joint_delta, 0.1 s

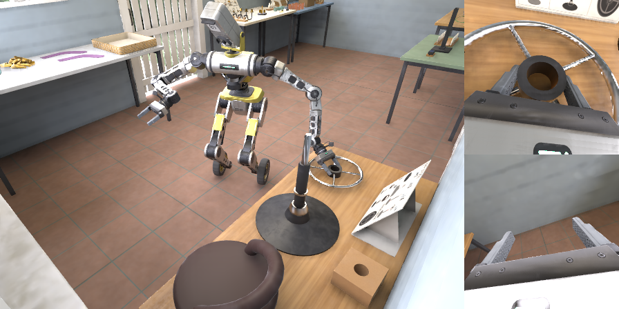R joints 30 60 -47 123 -8 -83 -96, 503 -356 354, 81 -47 -34, -50 -86 0, 110. L joints -13 65 -55 63 -42 -44 -15, 209 676 28, 50 69 -53, 81 -59 0, 79. Torso joints 219. Base. Camera 1700 601 1094, -77 -29 -56, -34 94 -3

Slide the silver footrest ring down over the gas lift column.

R500501500500500501501501 L496508501511506496498490 B500500500
